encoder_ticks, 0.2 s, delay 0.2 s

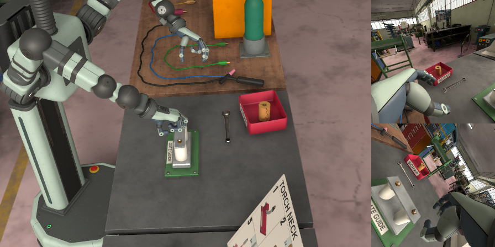R joints 147 12 4 96 -13 -14 -36, 604 -174 146, 16 0 -99, 82 56 13, 18, tips 14 18 90, 14 61 91, 6 37 62, -8 34 55. L joints 150 49 44 123 39 8 16, 524 154 188, 22 -60 -77, -93 -36 1, 60, tips 13 -3 104, 20 -75 106, 5 -76 106, -9 -34 55. Torso joints 641. Base. Camera 1237 -1260 1247, -36 67 -65, 91 41 -8
3725,2187,2090,3136,1902,1893,1639,18,14,18,90,14,61,91,6,37,62,-8,34,55,3750,2601,2553,3444,2494,2136,2230,60,13,-3,104,20,-75,106,5,-76,106,-9,-34,55,641,0,0,2048

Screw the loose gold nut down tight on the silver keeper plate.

3823,2250,2025,3287,1844,2102,1490,18,14,18,90,14,61,91,6,37,62,-8,34,55,3750,2601,2553,3443,2493,2136,2230,60,13,-3,104,19,-75,105,5,-76,106,-9,-34,55,641,0,0,2048
